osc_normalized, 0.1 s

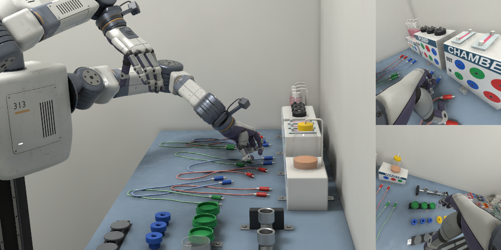R 445 77 345, 0 0 -100, 100 0 0, 96, tips 15 -12 123, 21 106 124, 4 106 125, -13 107 122, -28 104 102. L 466 533 37, 43 5 -90, 13 -99 0, 29, tips 16 -17 107, 16 -78 108, 6 -43 74, -10 -40 66, -22 -39 59. Base. Camera 1456 -972 614, -62 74 -25, 78 63 -5

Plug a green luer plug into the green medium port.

[0.000, 0.000, 0.000, 0.000, 0.000, 0.000, -1.00, 0.000, 0.000, 0.000, 0.000, 0.000, 0.000, 0.000, 0.000, 0.000, 0.000, 0.000, 0.000, 0.000, 0.000, 0.000, 0.000, 0.000, 0.000, 0.000, 0.000, 0.000, 0.40, 0.000, 0.000, 0.000, 0.000, 0.000, 0.000, 0.000, 0.000, 0.000, 0.000, 0.000, 0.000, 0.000, 0.000, 0.000, 0.000, 0.000, 0.000]
